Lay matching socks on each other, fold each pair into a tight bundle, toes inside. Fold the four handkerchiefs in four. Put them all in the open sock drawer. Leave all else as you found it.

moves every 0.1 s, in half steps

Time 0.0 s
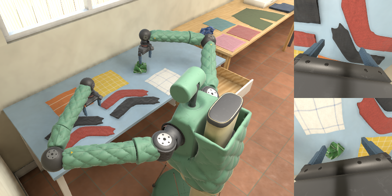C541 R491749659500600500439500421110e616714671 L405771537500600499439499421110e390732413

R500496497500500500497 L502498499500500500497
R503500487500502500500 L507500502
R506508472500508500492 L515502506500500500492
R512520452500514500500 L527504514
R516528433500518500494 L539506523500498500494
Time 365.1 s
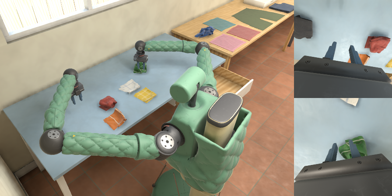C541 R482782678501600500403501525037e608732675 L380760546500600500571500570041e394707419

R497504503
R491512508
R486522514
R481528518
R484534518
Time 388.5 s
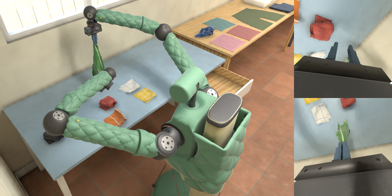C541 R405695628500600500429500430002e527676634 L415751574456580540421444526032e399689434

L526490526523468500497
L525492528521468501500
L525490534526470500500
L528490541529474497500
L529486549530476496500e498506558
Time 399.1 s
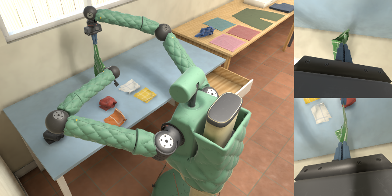C541 R405695628500600500429500430002e527676634 L420742601458558570414499449002e392703445

R493502513501500502500 L468482477490530498500e499508444
R491504515501500502500 L465482479490532498500e500510452
R488506517503500503500 L461484483490532498500
R488508517 L460486486489532496500
R488508517503500503500 L460486489489530499500
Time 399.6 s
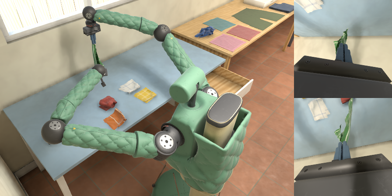C541 R401697632498600502429500430002e525678634 L409739595482566573403498477002e393705432

R488508520 L456484490488530502500
R486508521504500502500 L450484492485530504500
R484510521505500503500e469514484 L442482495485530507500
R482512519504500505500e470514485 L436486500483528508500e493514529
R483512524504500505500 L430486505483526508500e493510539
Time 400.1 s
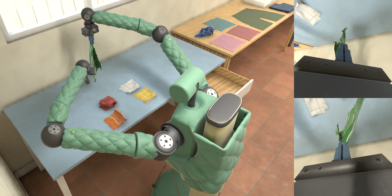C541 R396701637496600505429500430002e522679632 L395736593498575567400494504002e392708431

R481516528504500505500 L426484511483528508500
R479518528504500505500 L427486515485528510500
R479518528504500505500 L427488518485526510500
R477518526504500505500 L431486522485526510500e496506578
R476518527505500506500 L432486527482524512500e500498590
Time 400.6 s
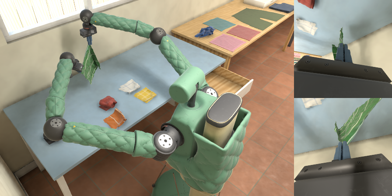C541 R390706644492599508429500430002e518682632 L375733597507583555405489529002e390709444

R477520529 L434486533483522514500e505492596
R477522532505500503500 L432488537484518515500e509492601
R475526533505500503500 L430488538485516517500e512494604
R473528530505500506500 L432488540484516518500e517494610
R474528531505500506500 L433488541484516518500e522496616
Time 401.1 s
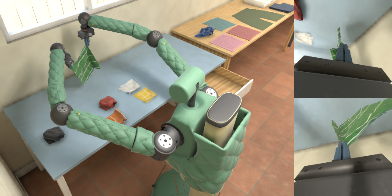C541 R382713652489599512429500430002e512687630 L357731607505591541413484547002e393705466

R475526533504500505500 L433488541485516520500e525498624
R474526531504500505500 L431488542484518521500e534500632
R474528531505500506500 L434488543484516521500e542502638
R474528531507500505500 L438486545485512523500e551504646
R475530530505500503500 L444484545485510523500e563510655
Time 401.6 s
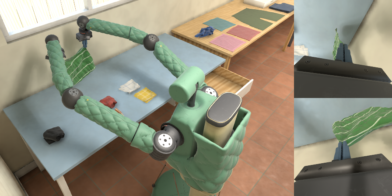C541 R374720661485598515429500430002e506693627 L339728618496596528424479562002e402702493

R477528529504500505500 L448486544485508523500e576518667
R482522525504500505500 L463488537486506521500e577524656
R488518520504500505500 L479490528489506519500e575530640
R493508508 L492492512493504513500
R500500500
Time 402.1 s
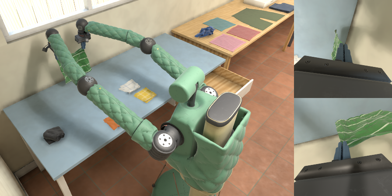C541 R369727667482597518429500430002e501697625 L329726627483597518432475569002e415703518

hold
hold
L508500494
hold
L509500495
